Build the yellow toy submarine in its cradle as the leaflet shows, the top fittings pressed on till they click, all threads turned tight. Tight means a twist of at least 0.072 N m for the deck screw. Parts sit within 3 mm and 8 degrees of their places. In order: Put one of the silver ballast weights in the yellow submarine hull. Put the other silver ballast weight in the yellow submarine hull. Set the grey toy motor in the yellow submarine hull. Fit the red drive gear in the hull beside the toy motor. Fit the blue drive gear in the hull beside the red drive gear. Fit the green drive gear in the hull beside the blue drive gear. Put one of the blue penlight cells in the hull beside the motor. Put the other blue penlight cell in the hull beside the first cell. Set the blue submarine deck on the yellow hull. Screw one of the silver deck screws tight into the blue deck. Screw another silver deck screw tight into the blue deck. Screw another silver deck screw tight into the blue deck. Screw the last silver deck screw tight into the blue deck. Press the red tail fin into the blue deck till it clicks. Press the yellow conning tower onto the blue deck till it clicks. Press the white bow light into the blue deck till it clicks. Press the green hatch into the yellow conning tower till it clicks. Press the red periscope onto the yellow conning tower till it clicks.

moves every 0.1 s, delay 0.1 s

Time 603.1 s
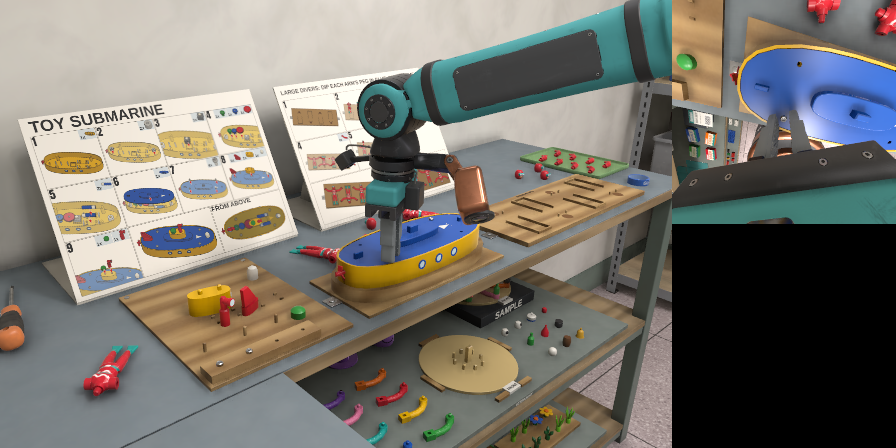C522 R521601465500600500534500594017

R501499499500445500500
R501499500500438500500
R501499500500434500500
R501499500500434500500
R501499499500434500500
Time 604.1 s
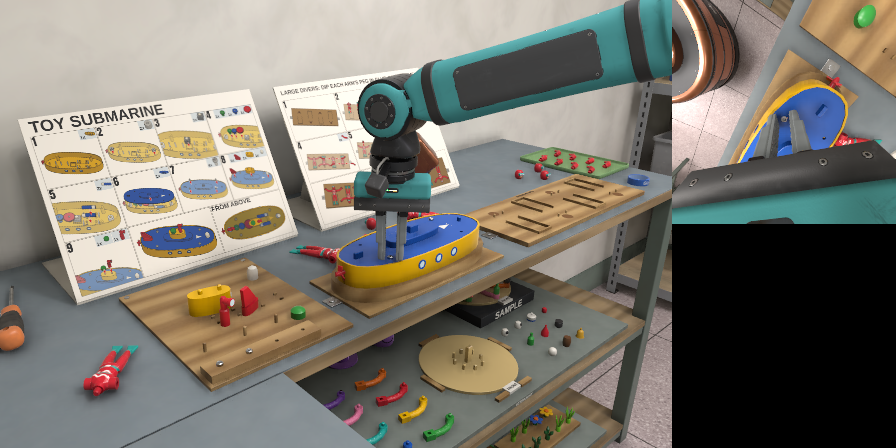C522 R521601465500600500400500501017

R500498499500434500500
R501499499500434501500
R501499500500434501500
R501499500500434501500
R501499500500434500500
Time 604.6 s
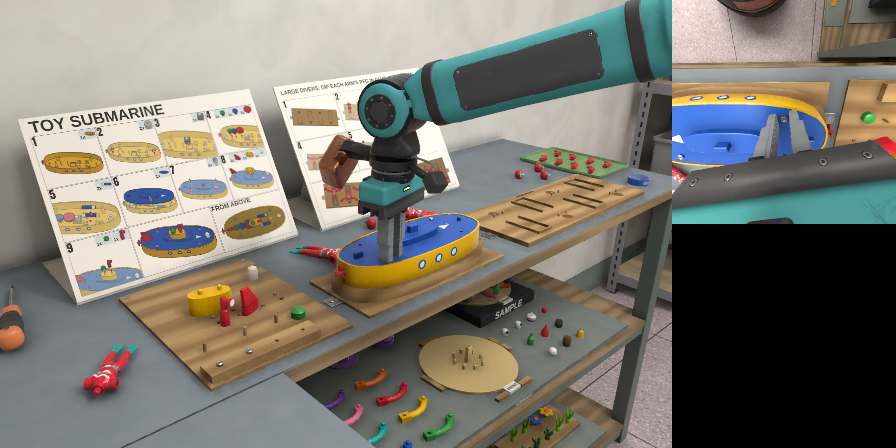C522 R521601465500600500448500415017

R501499500500434500500
R501499499500434500500
R500498499500434500500
R500499499500434500500
R500499500499434500500
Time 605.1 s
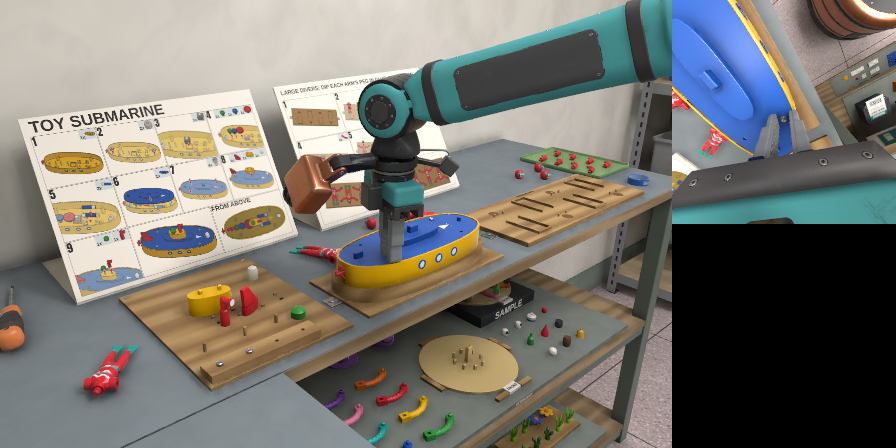C522 R521601465500600501546501411017

R501499500499434500500
R501498500499434500500
R501498500500434500500
R501499500500434500500
R501499500500434500500
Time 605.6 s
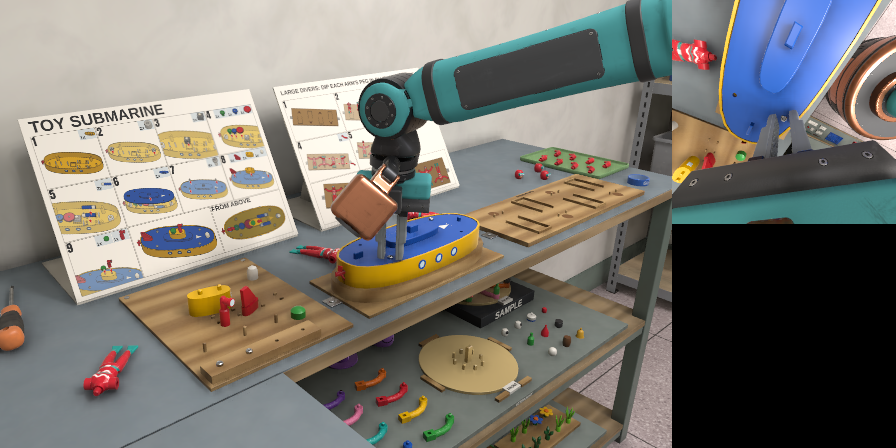C522 R521601465500600500600500494017

R501499499500438500500
R501499499500445499500
R500499499500459499500
R500499500500477500500
hold
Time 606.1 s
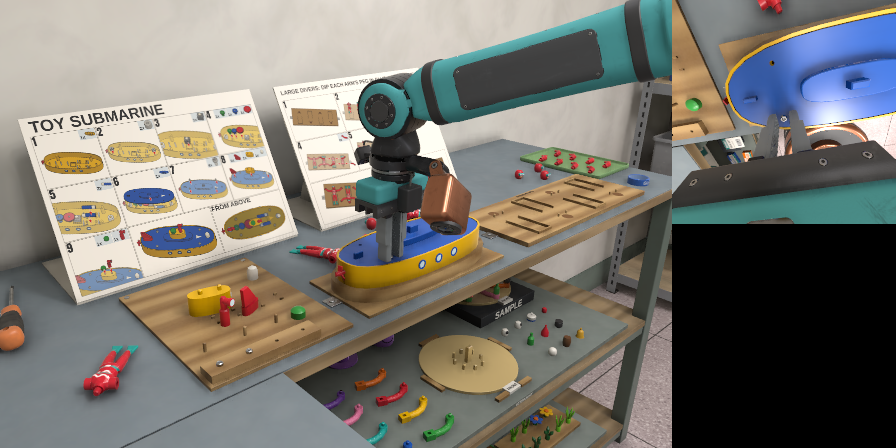C522 R521601465500600500571500571017

hold
hold
R501499499501501500484
hold
R501499499500500500500
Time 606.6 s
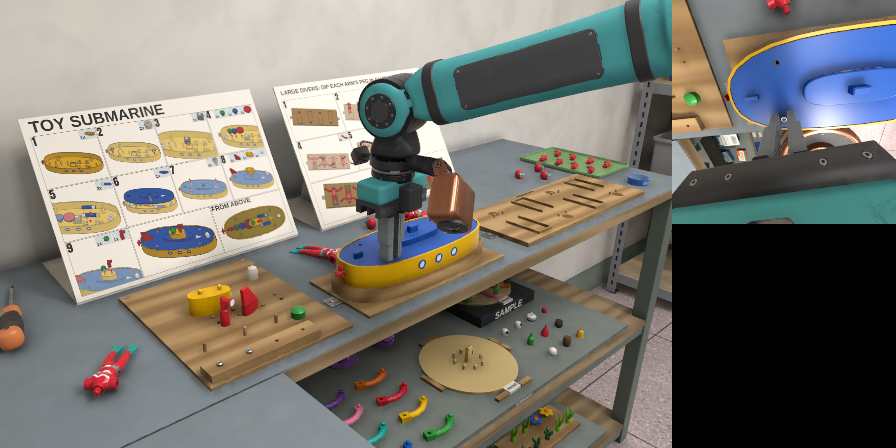C522 R521601465500600500569500573008

hold
R501499499500502500500
R501499499500516500500
R501499499500533500500
R501499499500549500500
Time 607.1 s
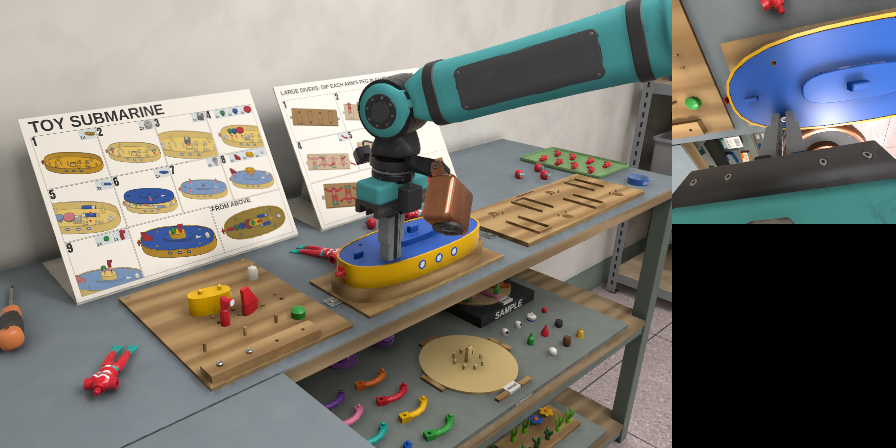C522 R521601465500600500576500565007

R501499499500559500500
R500499499500564500500
R500499499500566500500
R500499499500566501500
R501499499500566501500
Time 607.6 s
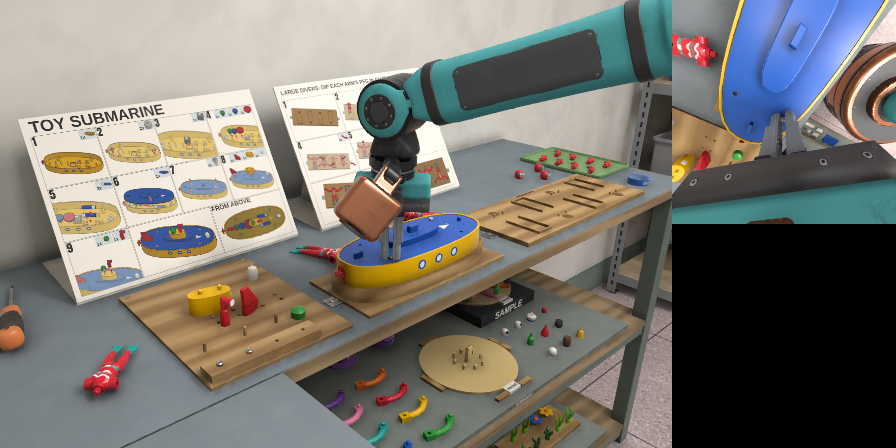C522 R521601465501600500598500478007

R501499499500566501500
R501499499500566501500
R500499499500566500500
R500499500500566500500
R500499500500566500500
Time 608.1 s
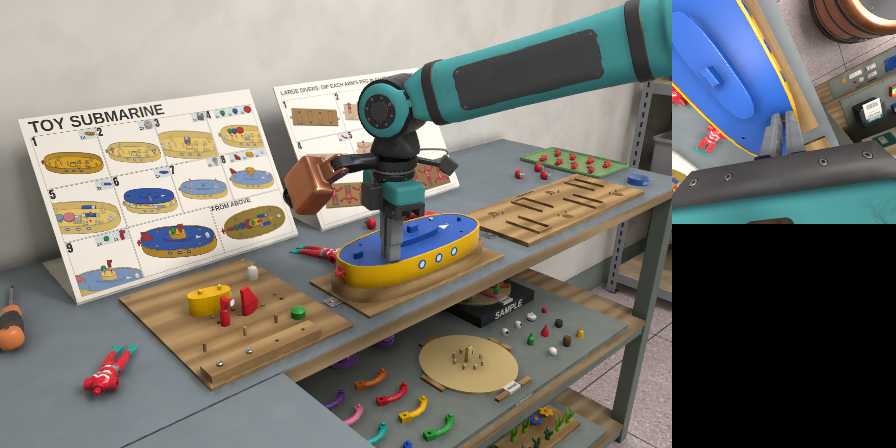C522 R521601465500600500531500405007

R501499500501566500500
R501499499501566500500
R501499499501566500500
R501499499500566500500
R501499500500566500500
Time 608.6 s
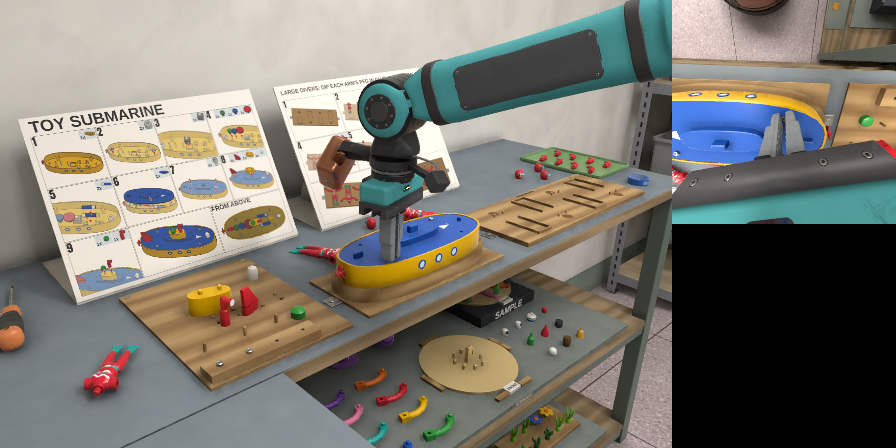C522 R521601465500600500435500424007

R501499500500566500500
R501499500500566500500
R501499500500566500500
R500499500500566500500
R500499500500566500500
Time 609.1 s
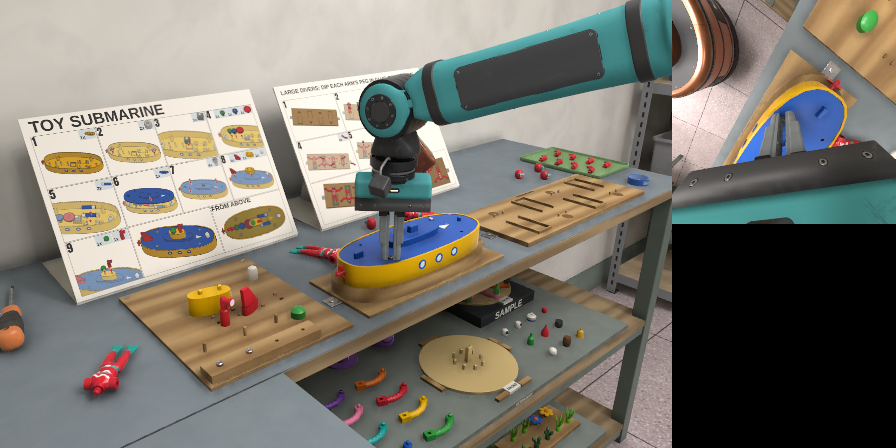C522 R521601465500600500401500517007

R501499499500566500500
R501499499500566500500
R501499499500566500500
R501499500499566500500
R501499499499565500500
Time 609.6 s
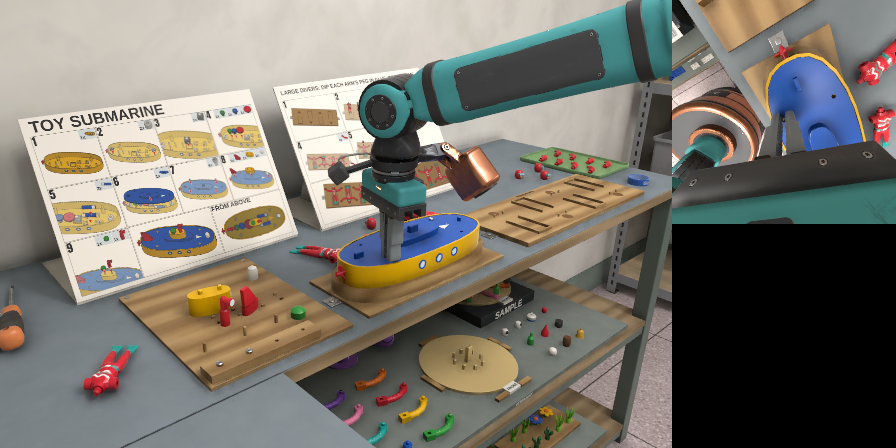C522 R521601465500600501464499593007

R501499499499559500500
R500499499500550500500
R500499499500532500500
hold
hold
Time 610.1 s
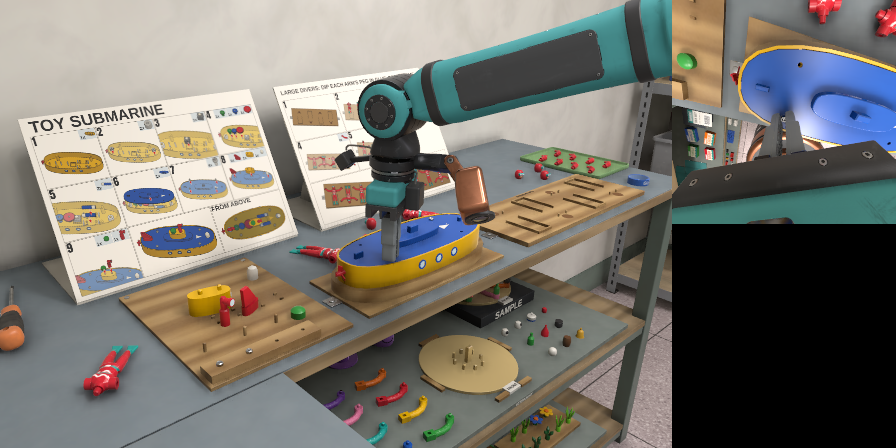C522 R521601465500600500538500592007

hold
R501499499500500500510
R501499499500500500509
hold
hold
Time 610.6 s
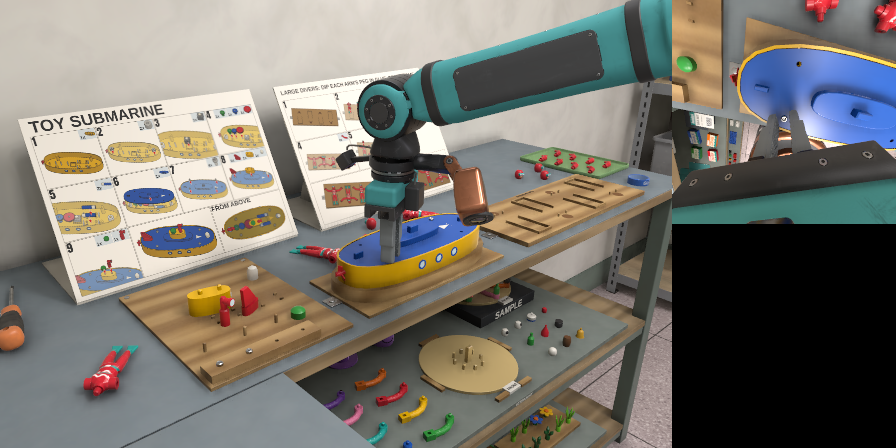C522 R521601465500600500539500592016

R501499500500497500500
R501499500500483500500
R501499500500466500500
R500498499500449500500
R500498499500440500500
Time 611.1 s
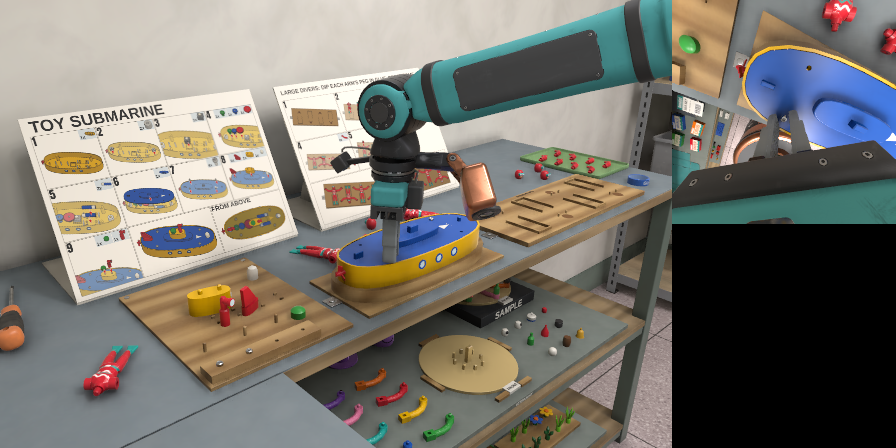C522 R521601465500600500514500599016

R500498499500435500500
R501499500500433500500
R501499500500433500500
R501499500500433500500
R501499499500434500500
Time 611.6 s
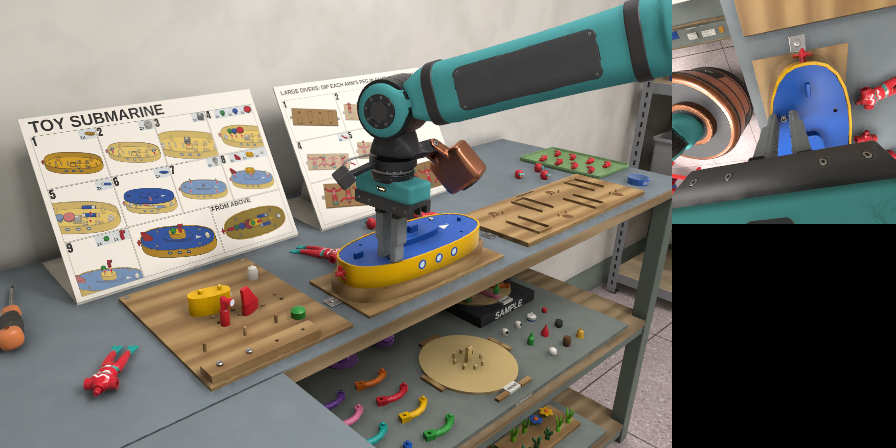C522 R521601465500600500424500565016

R501499499500434501500
R501499499501437501500
R501499500501443501500
R501499500501459500500
R501499500500478500500
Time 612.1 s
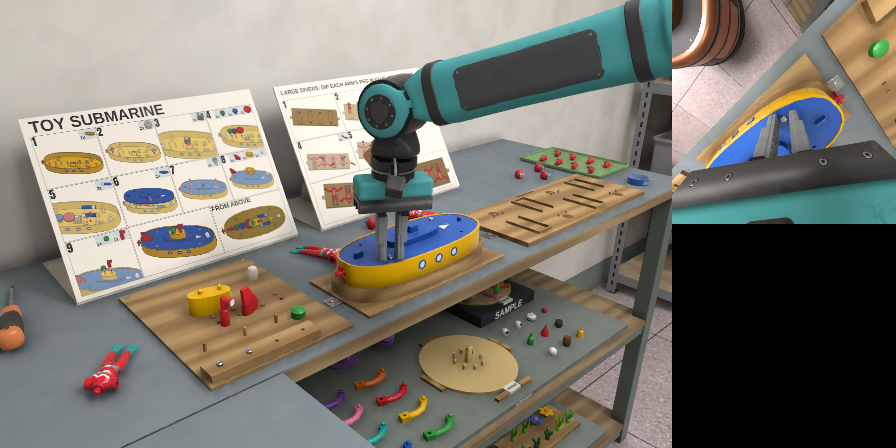C522 R521601465500600500403500474016

hold
hold
hold
R500498499500500500484
hold
hold
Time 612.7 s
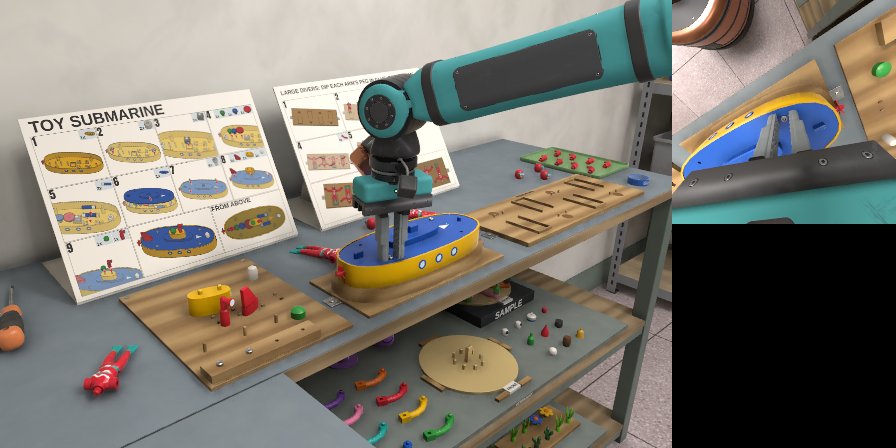C522 R521601465500600500407500463016

R501499499
R501499499500504500500
R501499499500519500500
R501499499500536500500
R501499499500552500500
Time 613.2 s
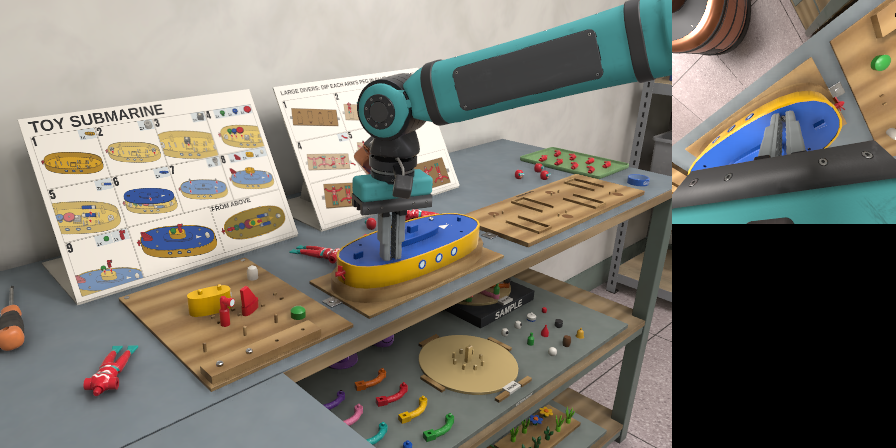C522 R521601465500600500403500475008

R501499499500561500500
R501499499500565500500
R501499499500566500500
R501499499500567500500
R501499499500567500500
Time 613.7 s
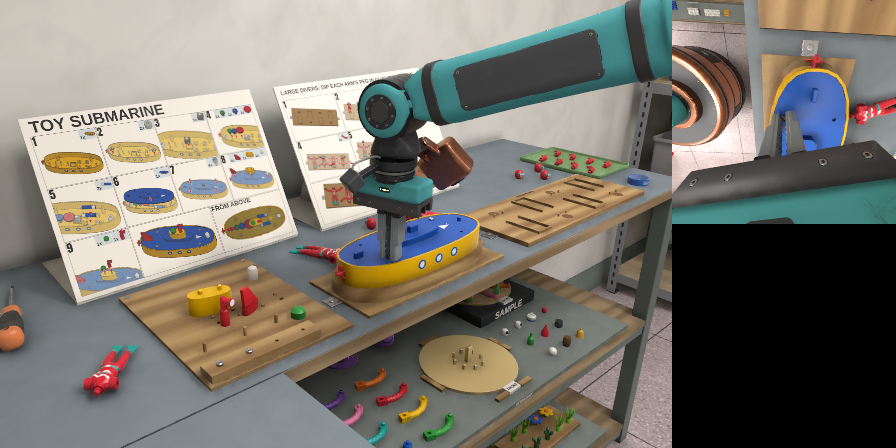C522 R521601465500600500423500564008

R501499499500567500500
R501499499499566500500
R501499499499562500500
R501499499499556500500
R500499499500540500500
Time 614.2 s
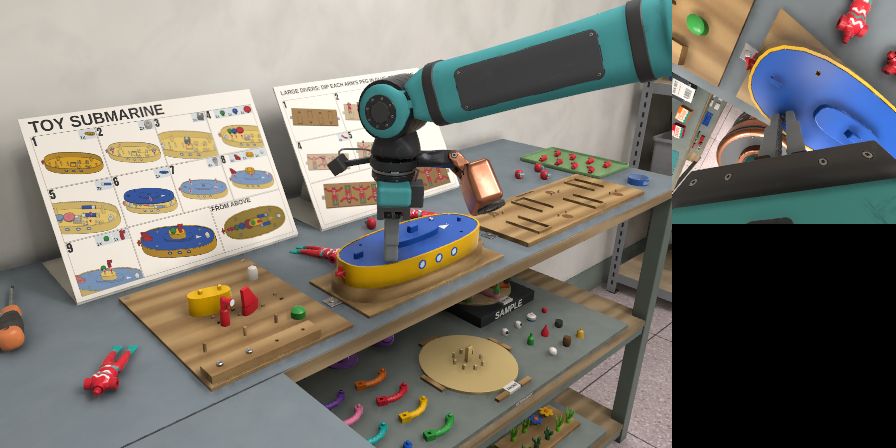C522 R521601465500600500513500599008

R500499499500522500500
hold
hold
hold
R501499499500499500510
R501499499500499500508
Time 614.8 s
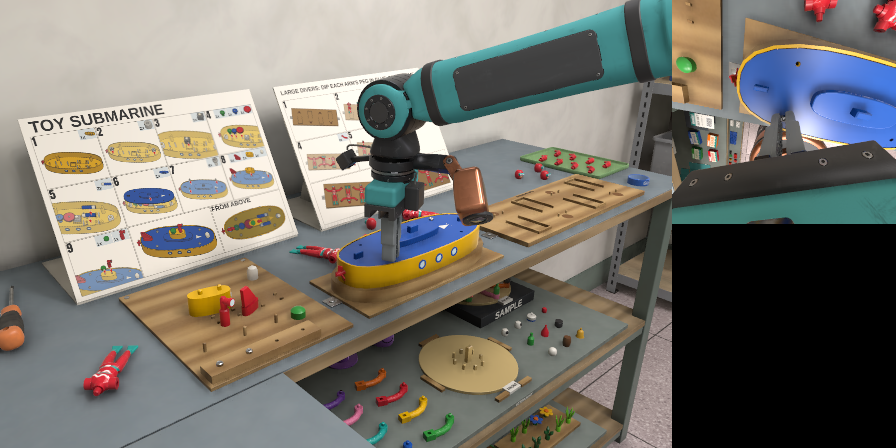C522 R521601465500600500540499592007

hold
hold
R500498500
R500495500
R500491500
R501485499
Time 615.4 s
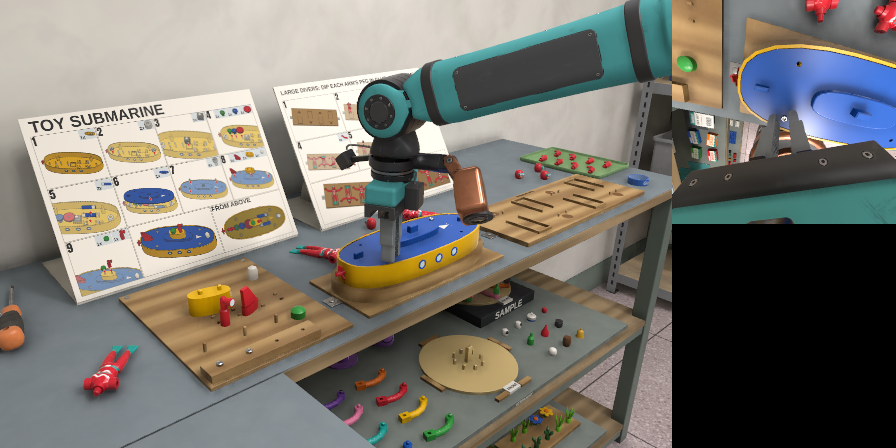C522 R521601465500600500539500592015

R499480497500498501500
R492476491500491501500
R484477484500481500500
R475484475500469500500
R470492470500461500500
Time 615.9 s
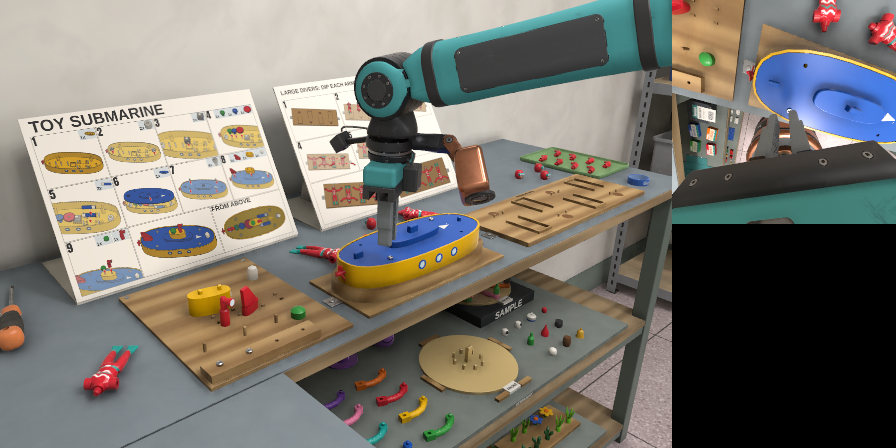C522 R519593462500600500530500595015

R468498468500456500500
R469501470500455500500
R471502472500455500500
R473503473500455500500
R474503473500455500500
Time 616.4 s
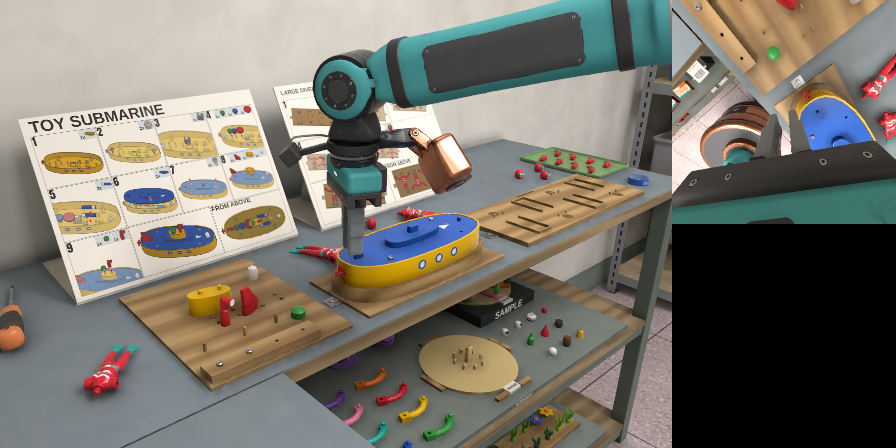C522 R505592449500600500466500594015

R473504473499455500500
R473505474499456500500
R473506473500456501500
R473506473500455501500
R473506472500455501500
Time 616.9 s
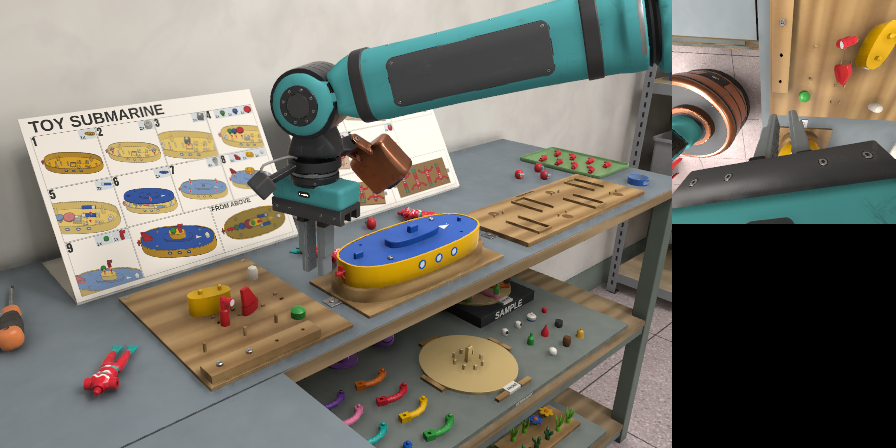C522 R493594437501600500413501550015

R471507472500455500500
R471509471500456501500
R469511470500458501500
R471511471499463501500
R477511477499475500500
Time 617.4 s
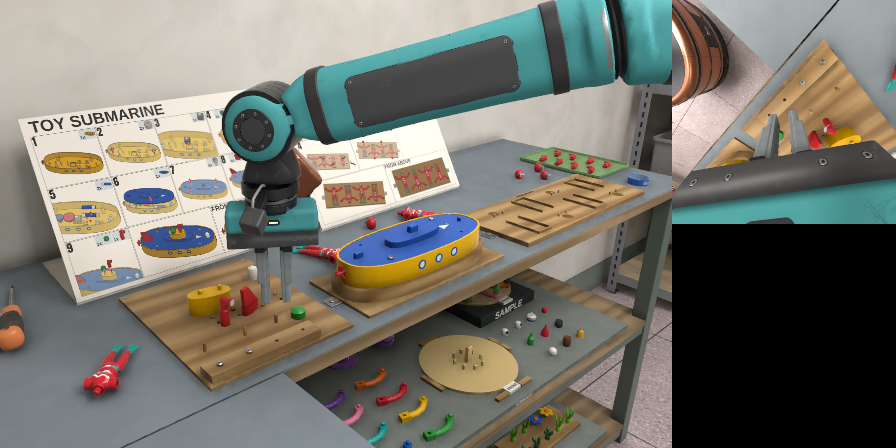C522 R480598424500600501402500482015

R485509485499487500500
R493506492
R498504496
hold
hold
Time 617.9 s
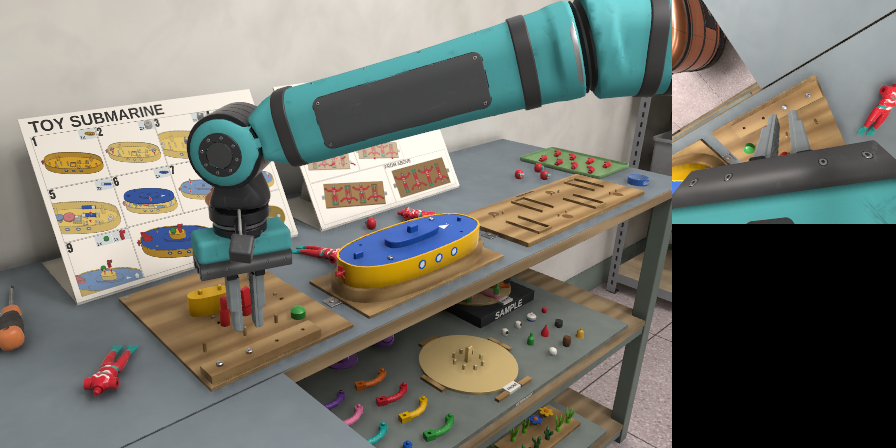C522 R473602417501600500408500460015

hold
hold
hold
R501498501
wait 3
R501508501500500500504
R501517501
R501523501
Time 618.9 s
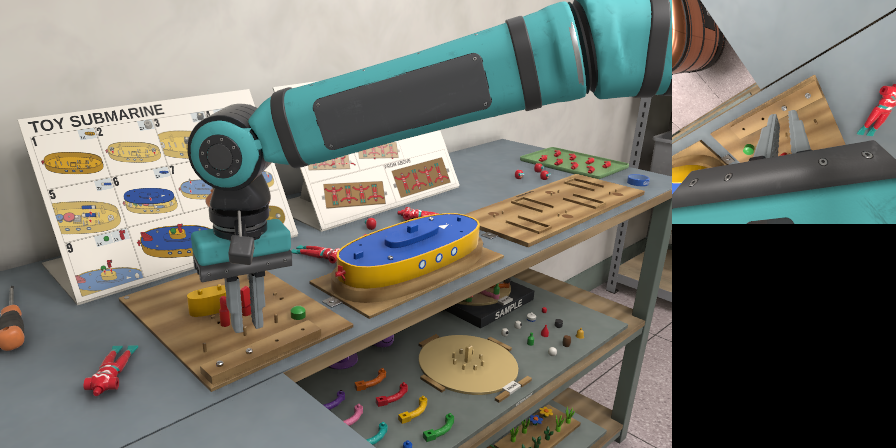C522 R473603417500600500408500460019

R502520500
R502514500
R501508500
hold
hold
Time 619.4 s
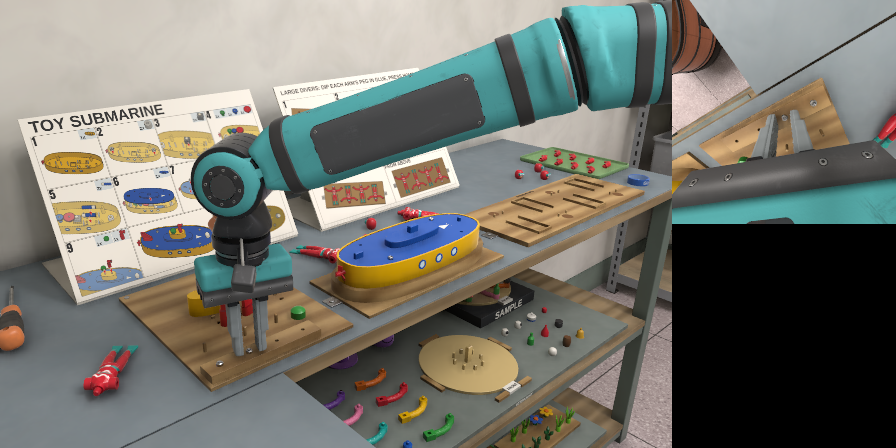C522 R473612417500600500408500460019

hold
R502498500500500501481
hold
hold
R501499500
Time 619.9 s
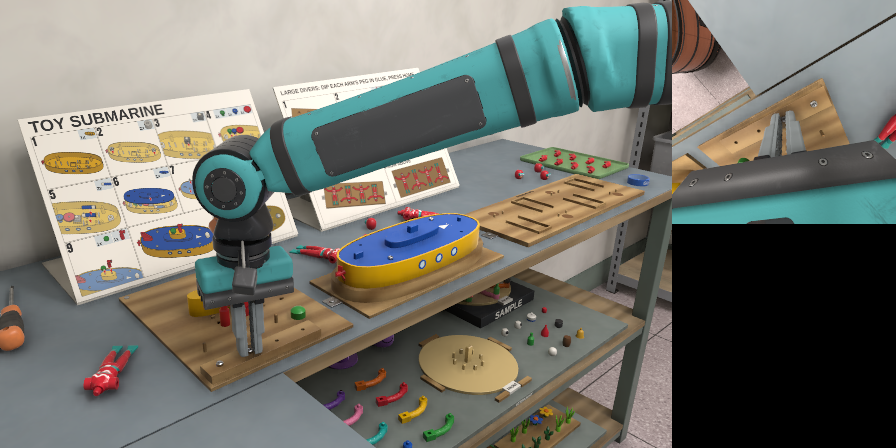C522 R473612417500600500408500460008

hold
R501496500
R501492500
R501485500
R502481502500499500500
R508477507500493500500
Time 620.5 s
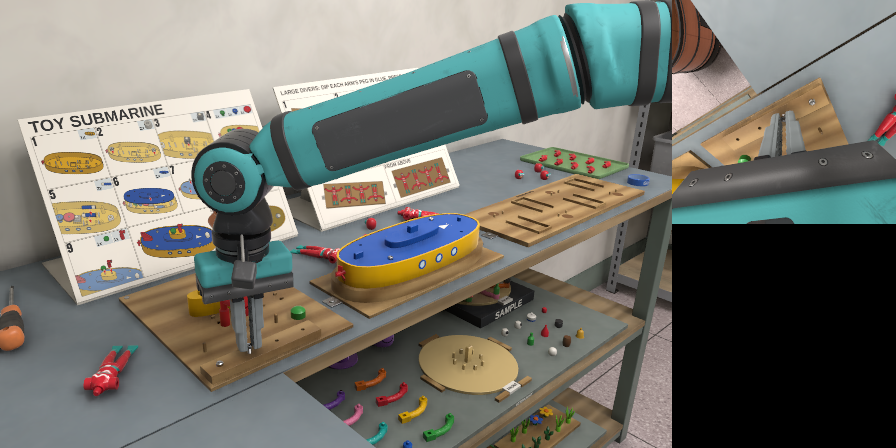C522 R473609417500600500408500460007

R515477513500485500500
R522480519500474500500
R525485522500464500500
R526490523500458500500
R525491521500456500500
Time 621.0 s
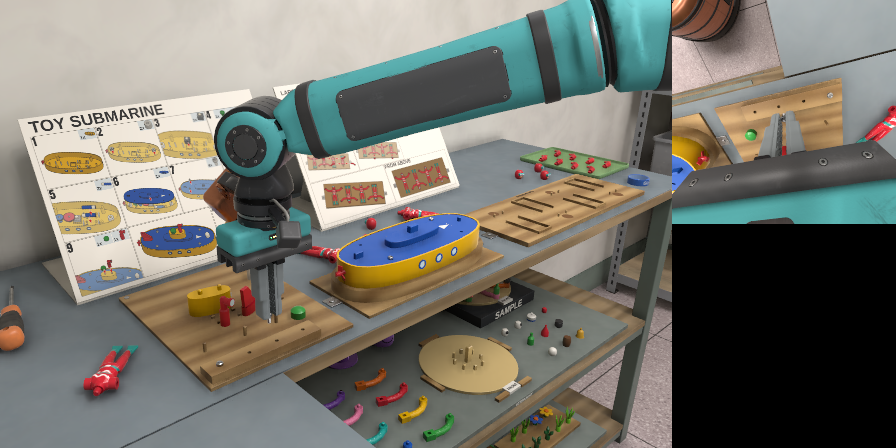C522 R480601424500600500427500431007

R524493521501456500500
R523494520501455500500
R522494519500455500500
R522494518499455500500
R522495518499455500500
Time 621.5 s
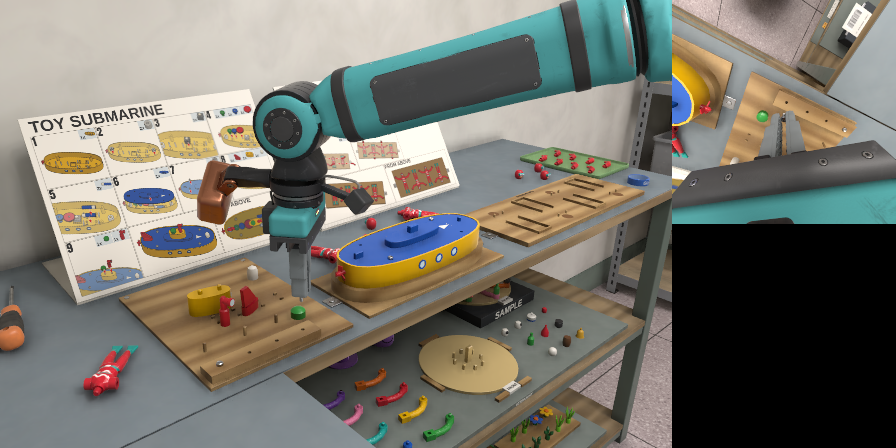C522 R490599433500600500489500401007

R522495519500455500500
R521495518500455500500
R521495518500455500500
R521496518500455500500
R521496518500456500500
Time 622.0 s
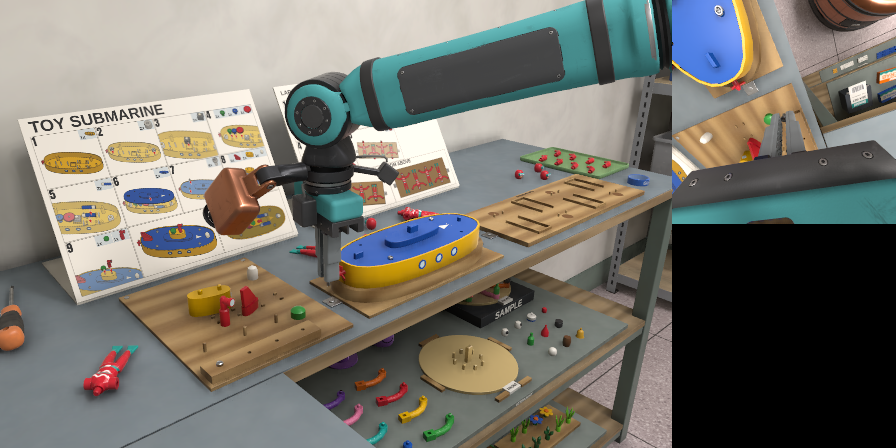C522 R499597441500600500556500417007

R521496518500456500500
R521496518500455500500
R522495519500455500500
R523495519500455500500
R524496520500455499500
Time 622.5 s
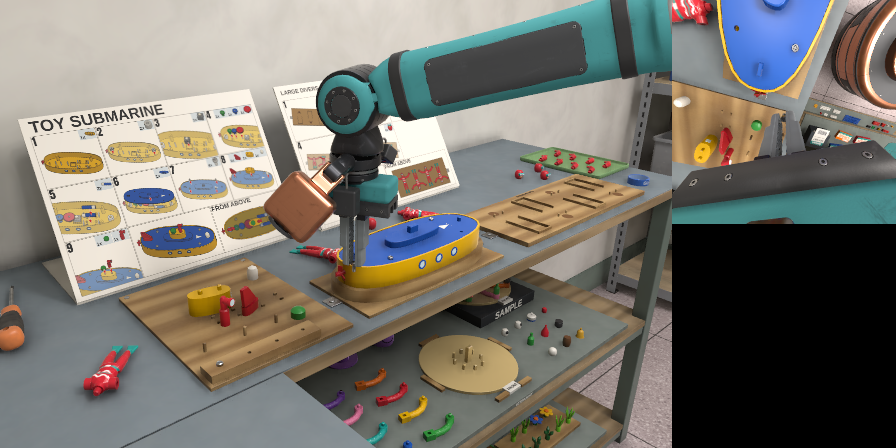C522 R508596450499600500596500472007

R524496521500455499500
R526496523500455499500
R528495524500457500500
R533495528500467500500
R538495533501479500500
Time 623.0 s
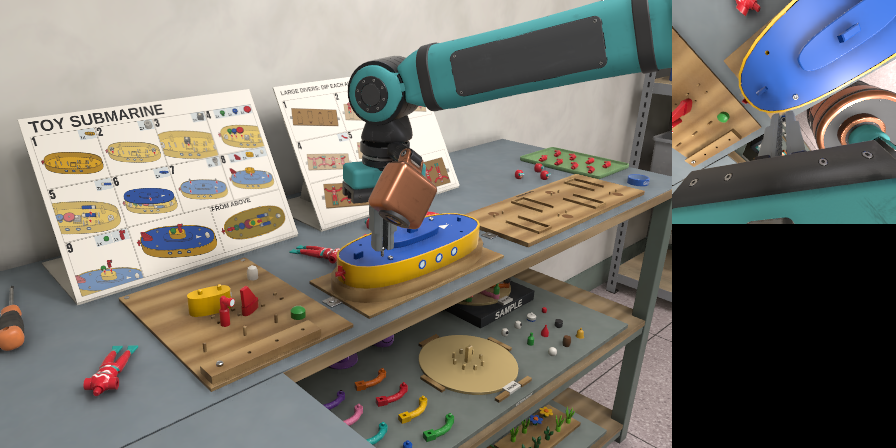C522 R519594460500600499592501540007

R543496538501490499500
R547496542
R549496543
R550497544
R547500541
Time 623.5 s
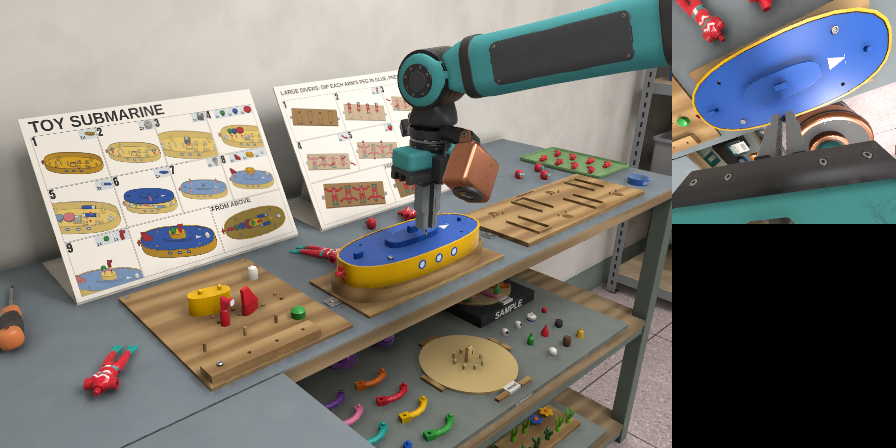C522 R538593478500600499585501552007

R542502537
R532504527
R522505518
R512505510
R506504505
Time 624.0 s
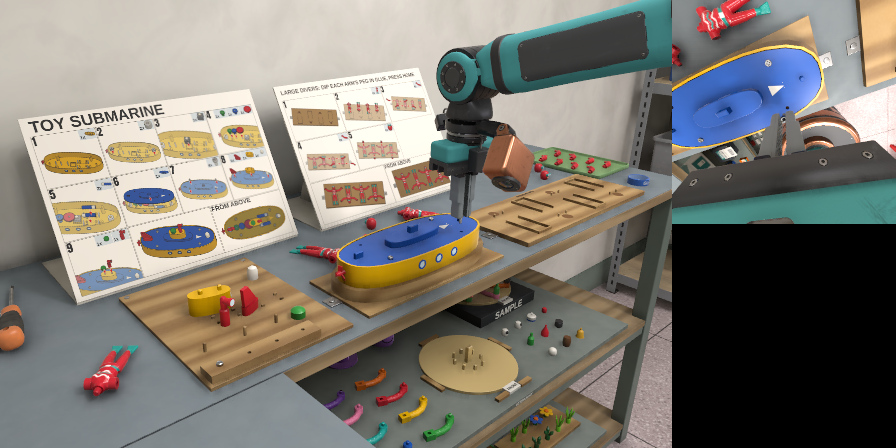C522 R553594492500600500586500552007

hold
hold
R500499499
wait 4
R500499498
hold
hold
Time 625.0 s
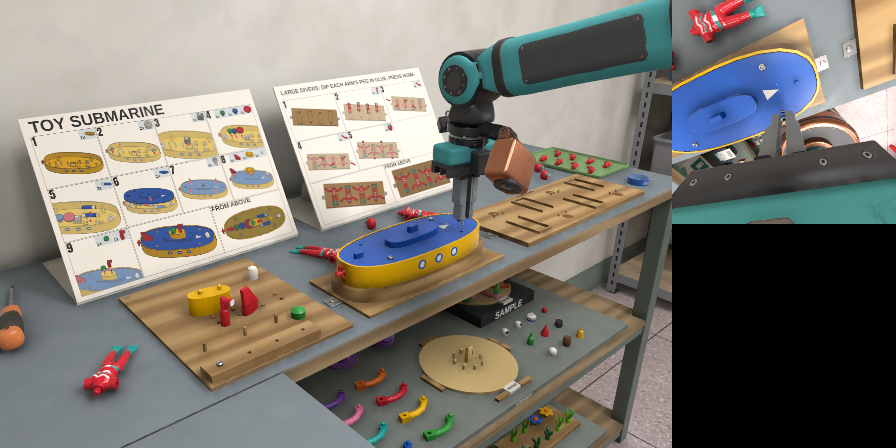C522 R554595493501600500586500551007

hold
R500503499
R500506498
R501507499
R501506499
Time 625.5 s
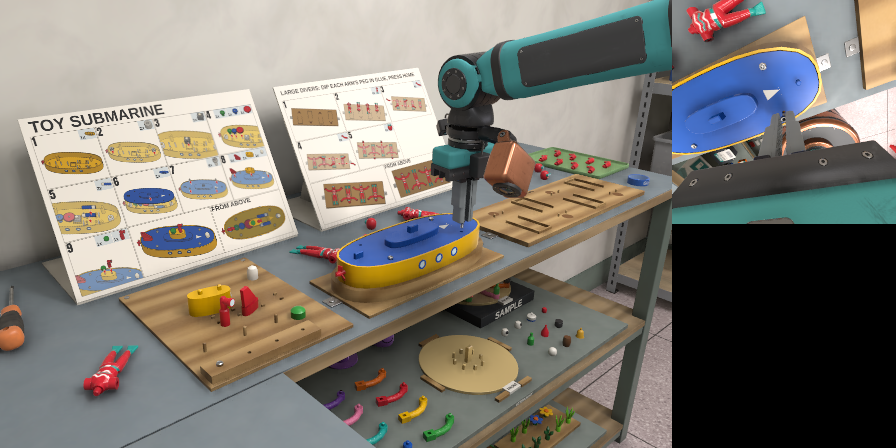C522 R554597492501600500586500551007

hold
R499502499
R499500498
hold
R502500498
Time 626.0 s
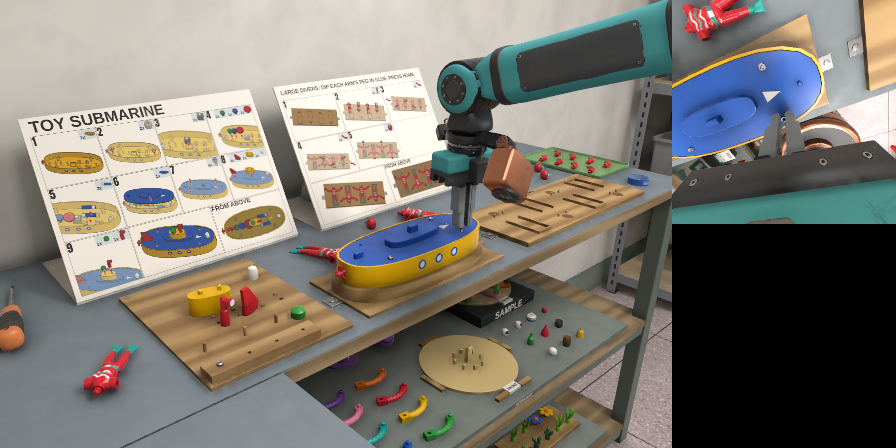C522 R554599492501600500586500551007

R503500499
R502501500
R501502501
R500502501
R499501500
